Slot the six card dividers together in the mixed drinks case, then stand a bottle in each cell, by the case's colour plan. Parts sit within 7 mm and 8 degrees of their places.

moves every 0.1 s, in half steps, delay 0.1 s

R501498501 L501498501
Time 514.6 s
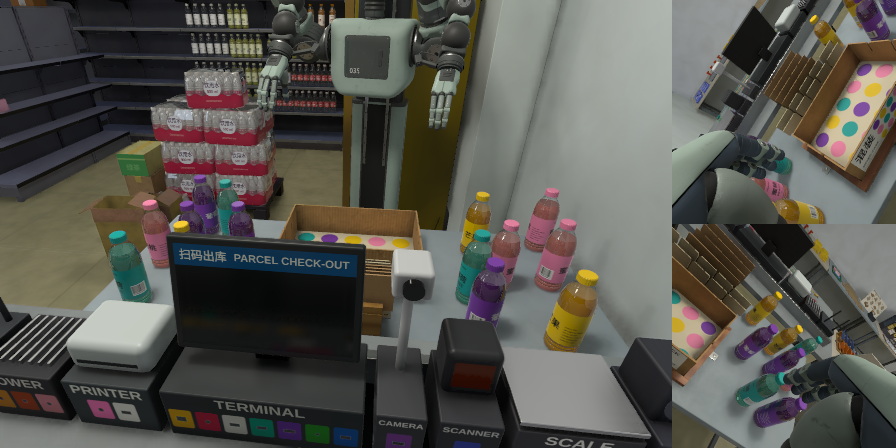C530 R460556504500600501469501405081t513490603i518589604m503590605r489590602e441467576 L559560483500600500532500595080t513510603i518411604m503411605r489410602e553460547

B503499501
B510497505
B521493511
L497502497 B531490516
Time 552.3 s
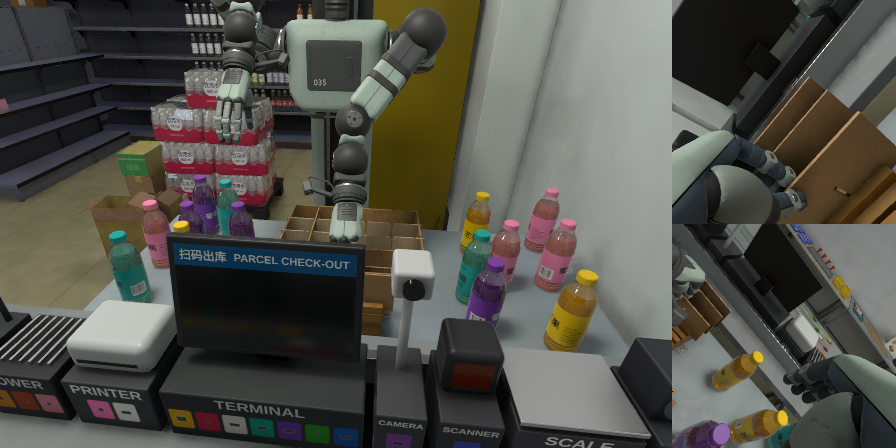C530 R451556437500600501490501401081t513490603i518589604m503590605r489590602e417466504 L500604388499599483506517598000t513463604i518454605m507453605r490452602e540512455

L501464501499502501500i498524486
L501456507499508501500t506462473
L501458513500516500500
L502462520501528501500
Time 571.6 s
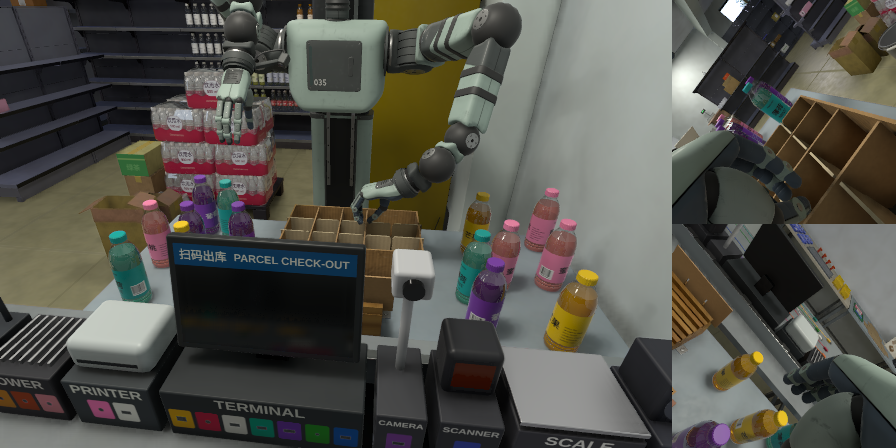C530 R451556437499600501490501401081t513490603i518589604m503590605r489590602e417466504 L516602437476597504595524481009t514469603i518447606m504449604r490450601e577506461

L489482461501464499500m499500501r500498501
L490488458501462499500
L487488455500462500500e508502503
L485488457499462499500e504502502
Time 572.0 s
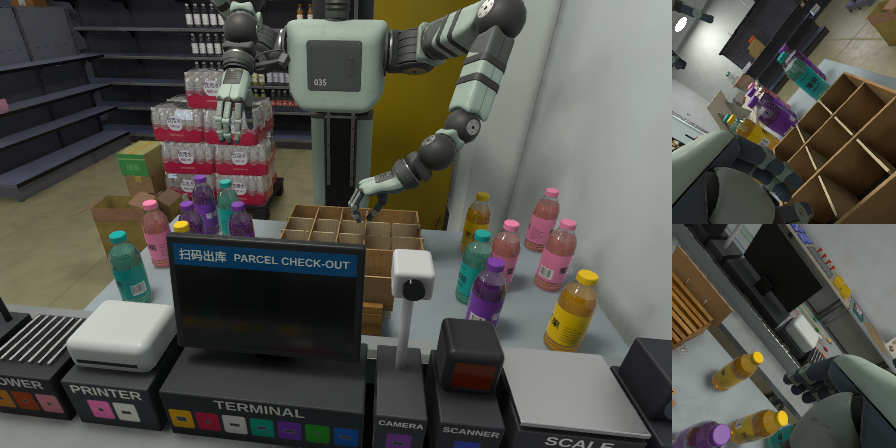C530 R451556437499600501490501401081t513490603i518589604m503590605r489590602e417466504 L514599429476597500597524503011t513472604i518448606m503449605r490448602e579505462

L485488457500462497500
L487488455500462497500m500499500
L486490454499462499500
L486490454500462500500
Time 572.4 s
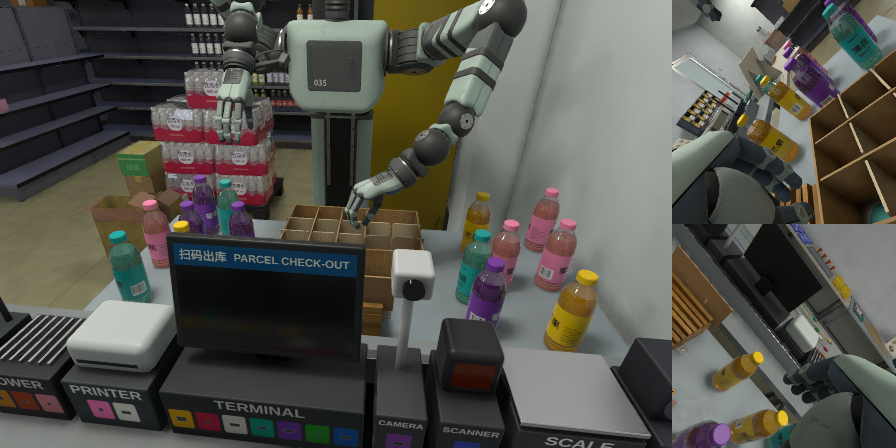C530 R451556437499600501490501401081t513490603i518589604m503590605r489590602e417467504 L511597418479598493592522534012t513472604i518448606m503448605r490448602e578504462

L487490455501462499500
L487488455500462497500
L485488457500464497500
L485488457499464499500
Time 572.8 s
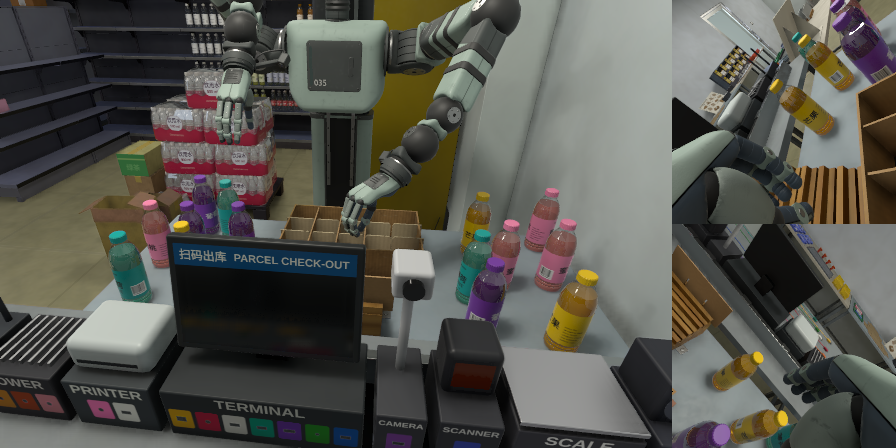C530 R451556437499600501490501401081t513490603i518589604m503590605r489590602e417467504 L508595408482598488579521558012t513473604i518448606m503448605r490448602e573503460

L487488455499462499500
L487490455501462499500
L486490454501462499500
L486488454500462497500
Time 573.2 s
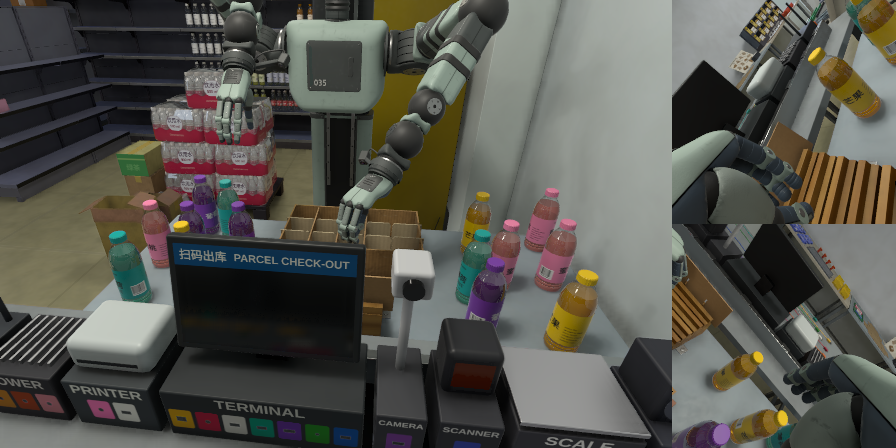C530 R451556437499600501490501401081t513490603i518589604m503590605r489590602e417467504 L505593399486598485563520575012t513473604i518448606m503448605r490448602e567502459

L486488454500462497500
L487488455500462497500
L487488455500462497500
L487488455500462497500
